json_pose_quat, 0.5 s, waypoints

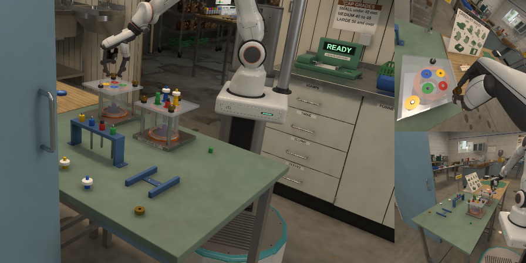R 174 -569 174, -1 -1 -100, 43 -90 0, 14, tips 22 41 176, 21 90 178, 10 63 99, -14 59 88, -31 57 80. Base. Camera 1745 92 611, -92 -16 -37, -21 97 11
{"arm": {"position": [0.174, -0.569, 0.174], "rotation": [0.002, 0.975, 0.221, -0.004], "gripper": 0.014, "thumb": [0.022, 0.041, 0.176], "index": [0.021, 0.090, 0.178], "middle": [0.010, 0.063, 0.099], "ring": [-0.014, 0.059, 0.088], "little": [-0.031, 0.057, 0.080]}, "base": [0.000, 0.000, 0.000]}

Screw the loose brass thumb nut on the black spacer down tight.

{"arm": {"gripper": 0.001, "thumb": [0.002, 0.051, 0.176], "index": [0.041, 0.081, 0.178], "middle": [0.009, 0.063, 0.098], "little": [-0.030, 0.057, 0.079]}}
